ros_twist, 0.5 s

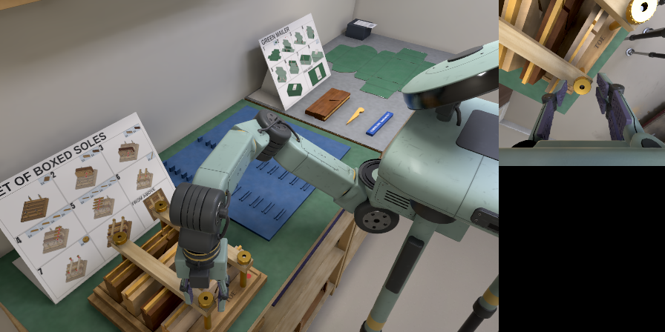R 384 491 167, 0 -1 -100, -82 -57 0, 50. Base. Camera 92 779 831, 44 -63 -64, -80 -59 3

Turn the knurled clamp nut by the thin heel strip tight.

twist: {linear: {x: -0.031, y: -0.018, z: 0.087}, angular: {x: 0.00, y: 0.00, z: 0.21}}
gripper: {position: 0.070}
cmd_vel: {linear: {x: 0.000, y: 0.000}, angular: {z: 0.000}}
